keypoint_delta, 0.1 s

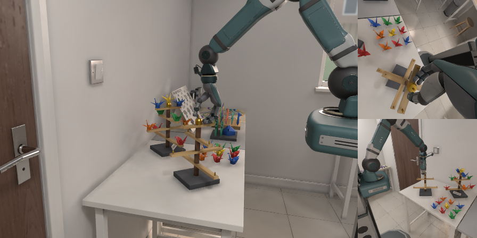R 93 237 1044, -53 84 -12, 83 55 11, 32, tips 15 23 124, 23 70 125, 6 70 126. Base. Camera 506, 1 23 97, 100 -3 0

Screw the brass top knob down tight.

R488501535531491417512495456t500499500i500500500m500500500 B500500500
